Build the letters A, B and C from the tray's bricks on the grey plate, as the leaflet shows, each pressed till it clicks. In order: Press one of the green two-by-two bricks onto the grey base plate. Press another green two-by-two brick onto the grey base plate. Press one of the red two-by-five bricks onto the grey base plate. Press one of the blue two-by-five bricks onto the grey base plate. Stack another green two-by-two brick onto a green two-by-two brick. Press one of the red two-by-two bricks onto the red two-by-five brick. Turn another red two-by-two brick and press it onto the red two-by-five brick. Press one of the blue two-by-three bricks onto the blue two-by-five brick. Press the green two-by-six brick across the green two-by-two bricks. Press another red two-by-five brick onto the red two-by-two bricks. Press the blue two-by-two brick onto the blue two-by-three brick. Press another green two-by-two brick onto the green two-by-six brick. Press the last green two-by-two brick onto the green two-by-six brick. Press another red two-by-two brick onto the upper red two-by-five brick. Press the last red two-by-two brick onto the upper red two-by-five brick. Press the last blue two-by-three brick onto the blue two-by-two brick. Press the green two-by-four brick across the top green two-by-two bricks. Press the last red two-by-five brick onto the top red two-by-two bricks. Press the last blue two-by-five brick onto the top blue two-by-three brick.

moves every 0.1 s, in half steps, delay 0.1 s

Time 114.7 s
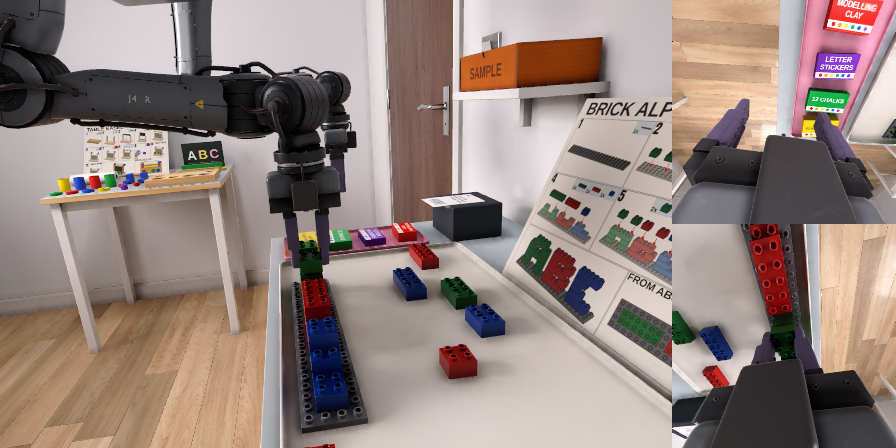C516 R487555391500600500401500487030e400488392 L498548490500600500501500400094e413492522

R500510502
R498516500
R496522500
R494520501
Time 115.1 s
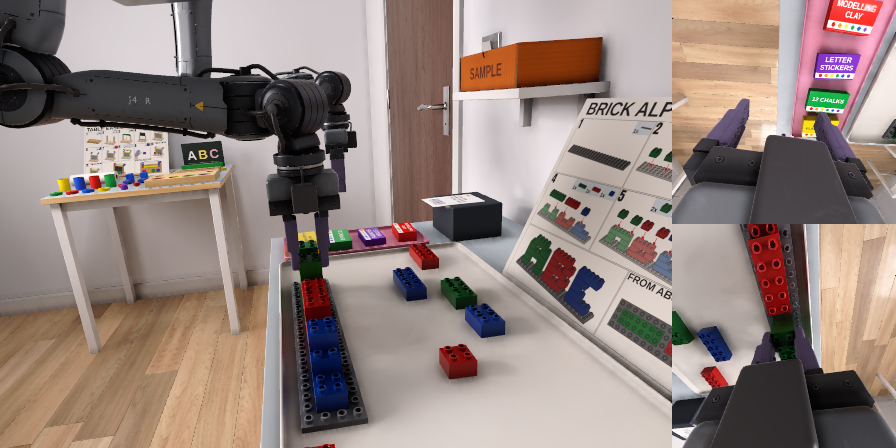C516 R486556391500600500401500487030e399488393 L498548490500600500501500400094e413492522

hold
hold
R498510500
R500502500500502500514
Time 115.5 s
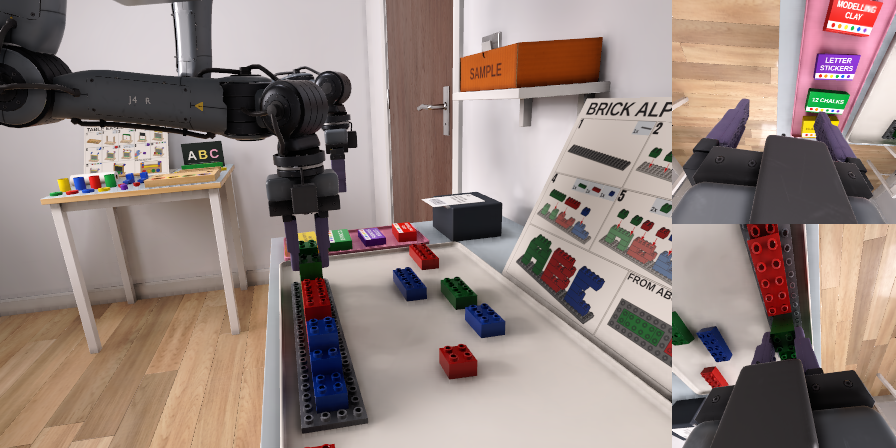C516 R486556391500600500401500487030e399488393 L498548490500600500501500400094e413492522

R500500500
hold
R500500500500500500500
hold
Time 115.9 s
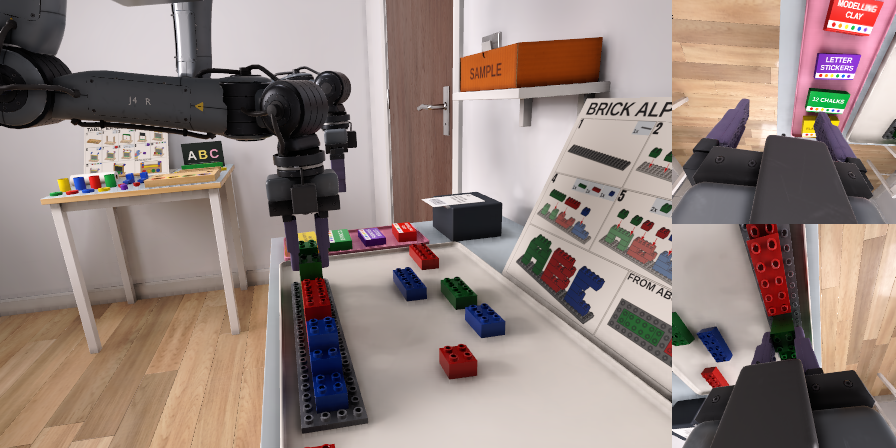C516 R486556391500600500401500487030e399488393 L498548490500600500501500400094e413492522

hold
hold
hold
R500484500
R500462500
